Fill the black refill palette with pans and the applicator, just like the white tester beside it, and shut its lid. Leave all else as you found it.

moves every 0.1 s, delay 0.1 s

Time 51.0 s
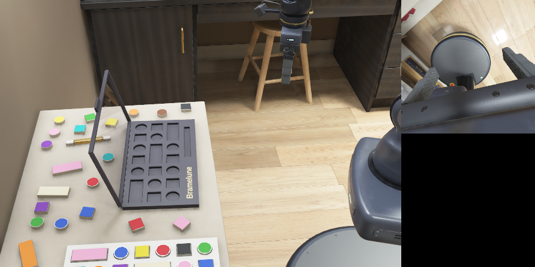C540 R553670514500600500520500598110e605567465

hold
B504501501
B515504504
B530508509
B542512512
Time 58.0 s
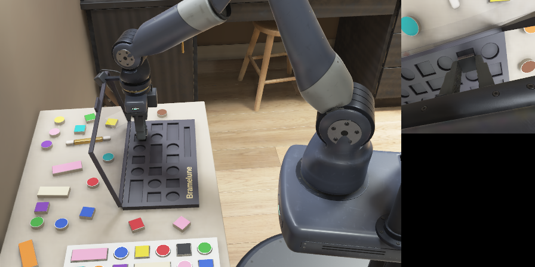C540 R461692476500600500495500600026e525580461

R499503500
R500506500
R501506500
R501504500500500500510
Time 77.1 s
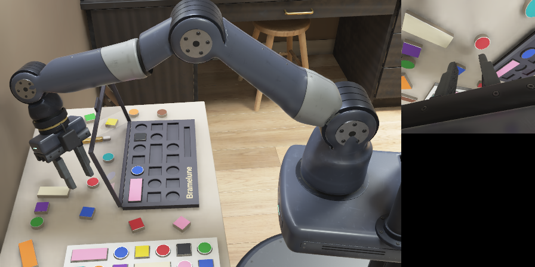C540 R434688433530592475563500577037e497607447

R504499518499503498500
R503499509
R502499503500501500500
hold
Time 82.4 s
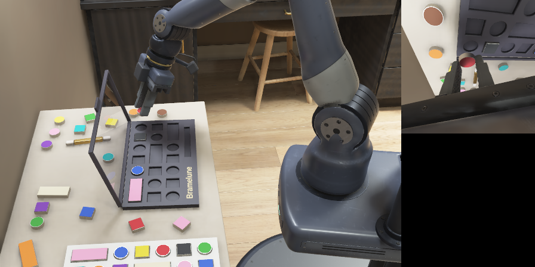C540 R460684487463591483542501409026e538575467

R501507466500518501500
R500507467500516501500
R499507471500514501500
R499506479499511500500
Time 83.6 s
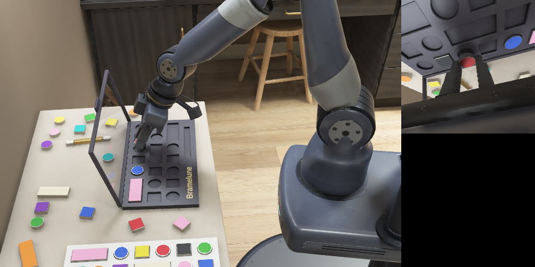C540 R461690466457590498505500400026e539572456

R498506501
R500506501
R501505501
R501504500500500500510
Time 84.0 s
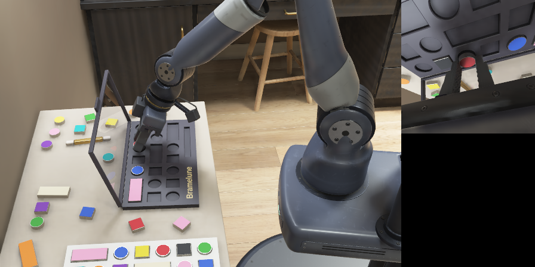C540 R460692466457590498505500400026e537573456

R501502500500500500504
R500501500
hold
R501499500
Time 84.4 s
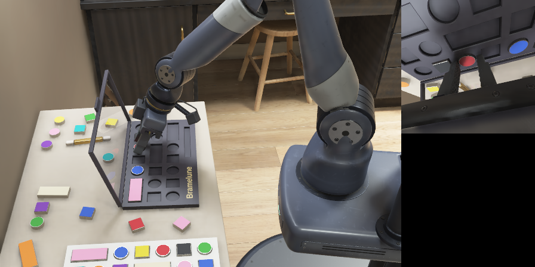C540 R460693466457590498505500400030e536574457

R501493500
R500487500
R500480497500498500500
R499473493500496500507
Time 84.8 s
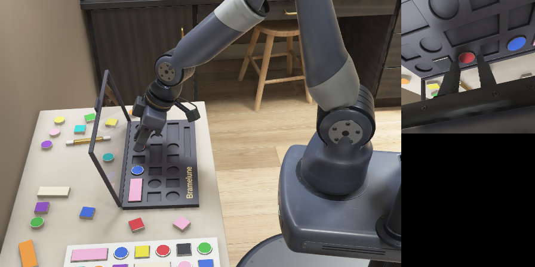C540 R460691466457590498505500400030e538573456

R498463488500493500500
R496455484500490500500
R495452481500488500500
R494453479499487500500
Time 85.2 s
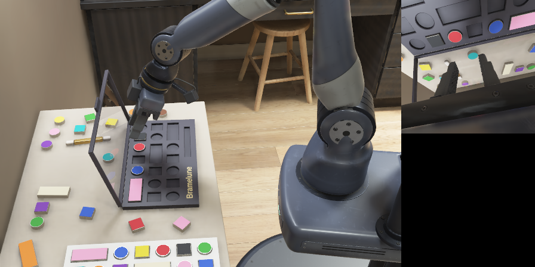C540 R458675461458590494516501401037e548569453

R491454478499487501500
R488456476500486501500
R484462473500484501500
R479472472499483500500
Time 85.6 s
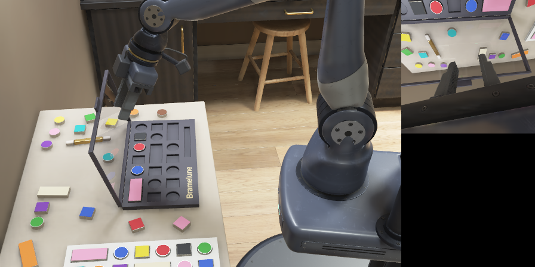C540 R455655451459590485535501406037e555567451

R472483470499482500500
R467495470499482501500
R463507472499483502500
R462517474498485502500
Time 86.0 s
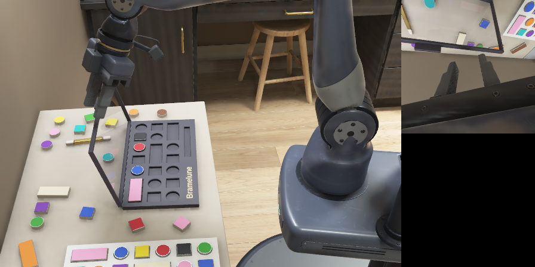C540 R443647438464590474559500419037e545570450

R463525476498486501500
R466529479498488502500
R469534480498489502500
R473537480498490502500
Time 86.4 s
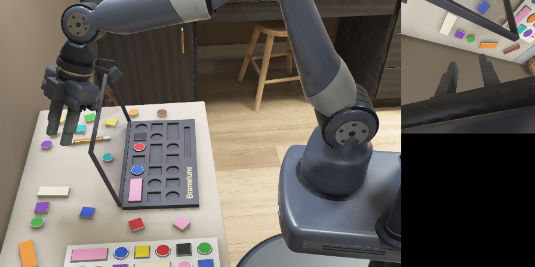C540 R427657427470589465575500434037e525579448

R478540482498490502500
R483542482497490503500
R490539484497492502500
R496534486498493502500
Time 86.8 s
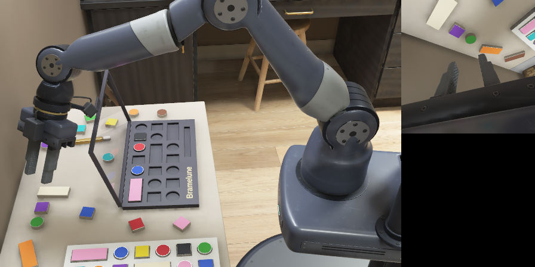C540 R416675418474587458585500447037e510591446

R501526489498494502500
R503516494498497501500
R503508497
hold
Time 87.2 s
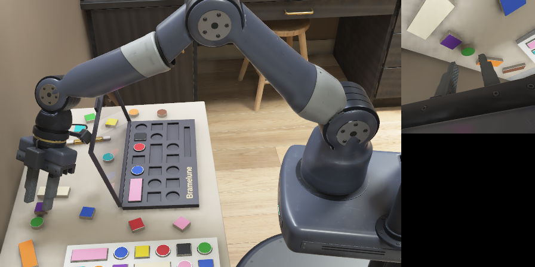C540 R416687413476585453589500454037e504597445

R501499501
hold
hold
hold
